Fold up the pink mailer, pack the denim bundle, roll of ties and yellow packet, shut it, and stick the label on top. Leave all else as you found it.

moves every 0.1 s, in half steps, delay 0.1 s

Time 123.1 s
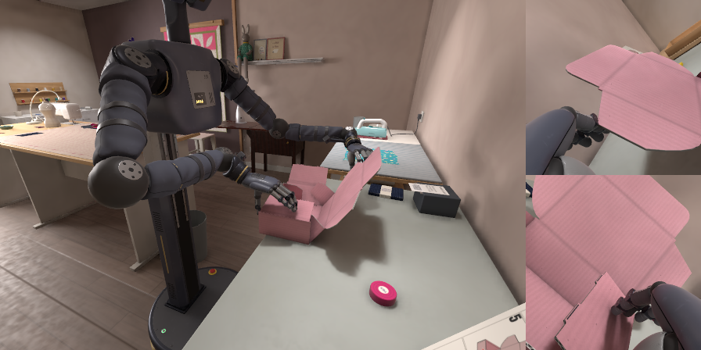C521 R511588410531595493592468478096t514490623i521598626m504606626r488607621l472604602e437539347 L589578458499583444501556583096t515512623i520392623m504394626r487393621l472395602e519550527

Ri500493502 L442500526493518502500i503504502
Ri500495501 L445504525491518501500
Rt502503501 L445502525491520501500
Ri500497500 L445504525491522501500
Ri500498500 L457504521491520501500
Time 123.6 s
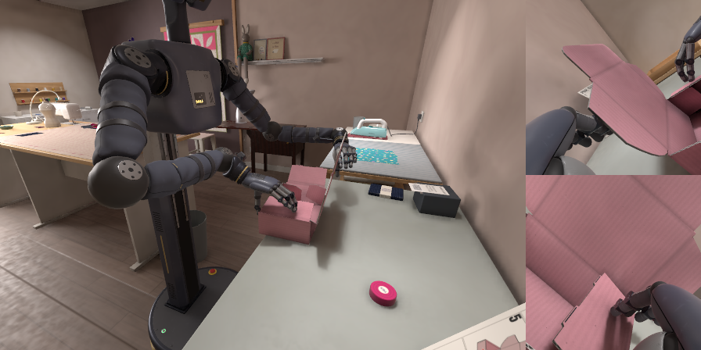C521 R511589410531595493592468478096t515490622i521596627m504606626r488607621l472604602e437539347 L573578464489579439513562577096t515512623i522396625m504394626r487393621l472395602e512554535

L477502511
Rt502503501 Li500499500
hold
Li499499500
Rt502502501
Li499498499
L500502500
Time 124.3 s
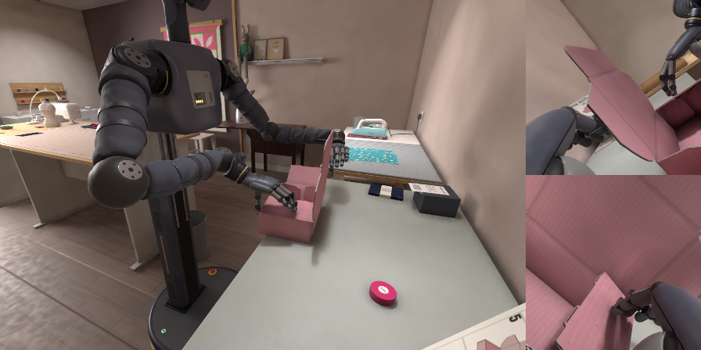C521 R511589410531595493592468478096t516490623i521597626m504606626r488607621l472604602e437539347 L568578466485577438518564574096t515512623i521395624m504394626r487393621l472395602e510555537

Rt501502500
Rt500502500 L501502498
Ri500496501
hold
L500500500
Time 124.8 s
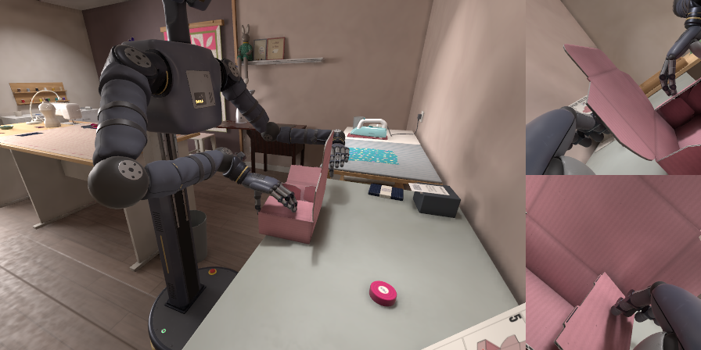C521 R511589410531595493592468478096t516490623i521597626m504606626r488607621l472604602e437539347 L569579466485577437518564574096t515512623i521394624m504394626r487393621l472395602e510555537

Rt500502500i499497500 Li501501500
Li501502500
Li500502501
Rt499502501i500495502 Li500503501
Ri500494502 Li500504501
Ri500496501 Li500504501
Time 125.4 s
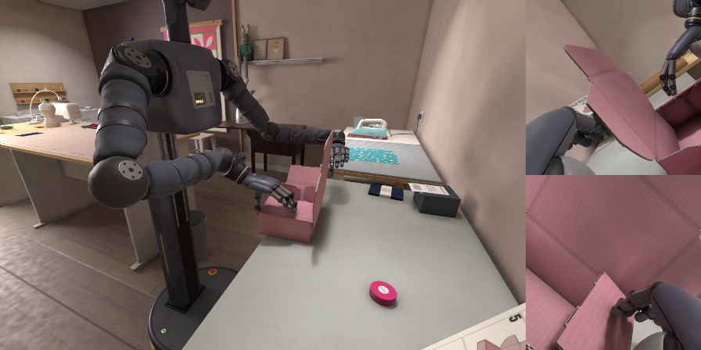C521 R511589410531595493592468478096t516490623i520597627m504606626r488607621l472604602e437539347 L569579466485577437518564574096t515512623i521398625m504394626r487393621l472395602e510555537

Rt500502500 Li500502501
Ri501499500 Li500503501
Ri501499500
Rt500503501i501500500
hold
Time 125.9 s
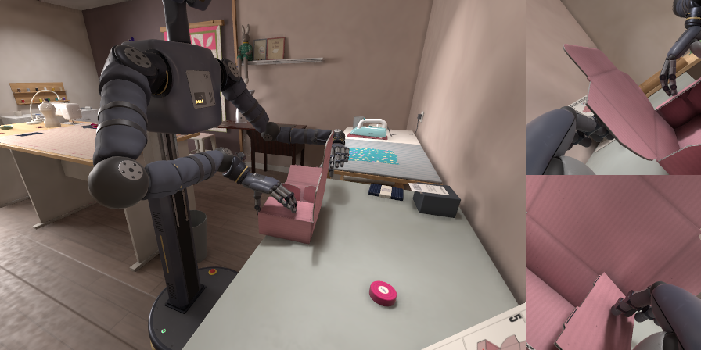C521 R511589410531595493592468478096t516491623i521598626m504606626r488607621l472604602e437539347 L569579466485577438518564574096t515512623i521402626m504394626r487393621l472395602e510555537

hold
Ri500499500 Li500499500
Rt500501500
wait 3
Ri500498500 Li500499499
Ri500497501
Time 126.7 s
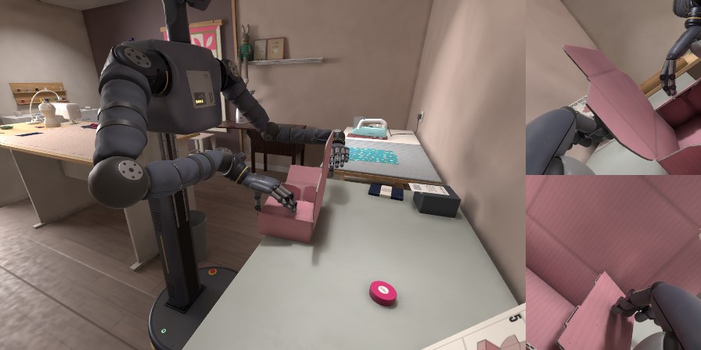C521 R511589410531595493592469478096t516491623i521599626m504606626r488607621l472604602e437539347 L569579466485577438518564574096t515512623i521401626m504394626r487393621l472395602e510555537

Ri500496501 Li500498499
hold
Li501500500
Rt499501500
Li500502501
Li500502501
R497506503503498510500 L499500502500498500500i500503501
